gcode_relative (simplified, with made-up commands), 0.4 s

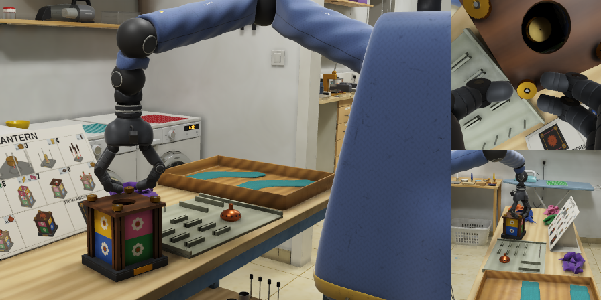R 693 76 158, 0 -1 -100, 65 76 0, 29, tips 0 -26 158, 15 26 160, -15 25 160. Camera -242 975 506, 58 -79 -19, -80 -59 2

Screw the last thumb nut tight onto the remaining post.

G91 G1 X2.0 Y-0.4 Z0.4 A0.0 B0.2 C41.8 S28.3
